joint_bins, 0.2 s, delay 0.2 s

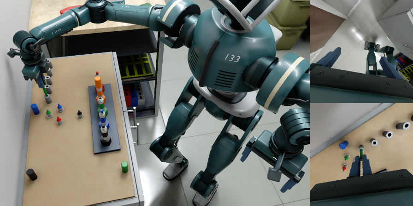R joints 81 65 -80 67 -94 90 52, 498 -511 122, 0 0 -100, -77 -64 1, 8. L joints -2 110 22 130 -61 92 -136, 298 320 277, 0 0 -100, 0 -100 0, 110. Torso joints 377. Base. Camera 751 322 939, -48 -43 -77, -70 71 4

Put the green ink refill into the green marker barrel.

141 127 133 126 127 145 125 0 127 129 128 128 128 128 128 255 128 128 128 128
